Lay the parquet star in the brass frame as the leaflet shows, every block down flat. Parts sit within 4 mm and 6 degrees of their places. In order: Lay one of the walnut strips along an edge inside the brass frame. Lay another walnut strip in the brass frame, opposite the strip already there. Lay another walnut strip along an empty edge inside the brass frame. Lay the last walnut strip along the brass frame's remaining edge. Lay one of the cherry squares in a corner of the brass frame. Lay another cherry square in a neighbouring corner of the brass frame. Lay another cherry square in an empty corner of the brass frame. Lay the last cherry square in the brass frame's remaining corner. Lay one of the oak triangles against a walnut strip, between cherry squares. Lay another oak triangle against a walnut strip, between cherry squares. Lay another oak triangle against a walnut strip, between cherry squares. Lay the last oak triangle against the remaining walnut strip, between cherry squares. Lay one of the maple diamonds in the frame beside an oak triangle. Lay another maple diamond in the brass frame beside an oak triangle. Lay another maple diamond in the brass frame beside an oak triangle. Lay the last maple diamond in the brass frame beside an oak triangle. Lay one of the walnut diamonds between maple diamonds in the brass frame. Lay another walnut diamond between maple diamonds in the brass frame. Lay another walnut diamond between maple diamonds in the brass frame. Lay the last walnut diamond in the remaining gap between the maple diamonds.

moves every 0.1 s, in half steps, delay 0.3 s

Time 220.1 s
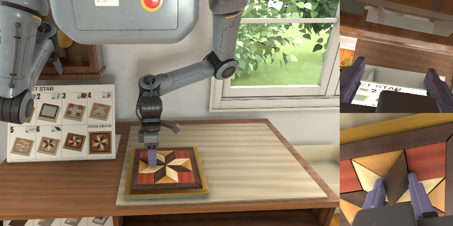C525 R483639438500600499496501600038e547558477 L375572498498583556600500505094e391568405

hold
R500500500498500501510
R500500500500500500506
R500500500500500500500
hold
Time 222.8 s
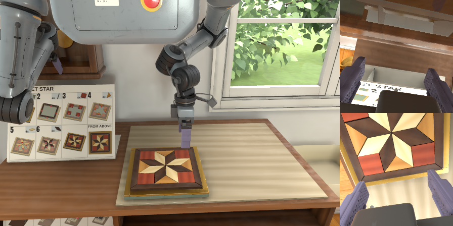C525 R511613434500600500496500600094e540534501 L375572498498583556600500505094e391568405

hold
hold
hold
hold
hold
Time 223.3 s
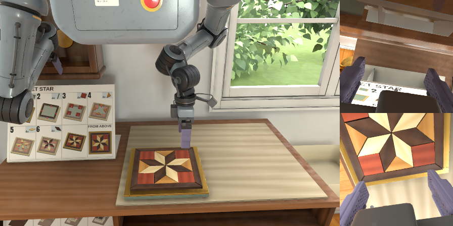C525 R511613434500600500496500600094e540534501 L375572498498583556600500505094e391568405

done
